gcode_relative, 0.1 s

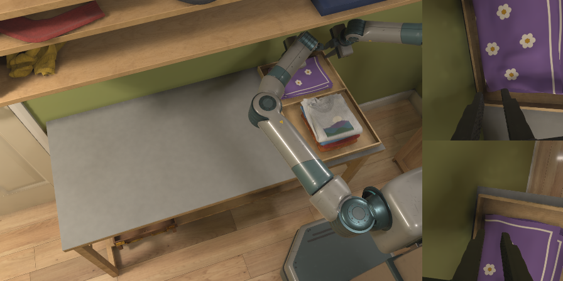R 821 -111 934, 43 0 -90, -90 1 -43, 26. L 821 99 935, 43 0 -90, -90 0 -43, 29. Base. Camera -118 738 2191, 47 -15 -87, -32 -95 -1

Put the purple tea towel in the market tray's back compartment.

T1 G91 G1 X-3.5 Y0.1 Z1.5 A0.0 B-0.2 C0.0 S26.3
T2 G91 G1 X-3.1 Y0.2 Z1.5
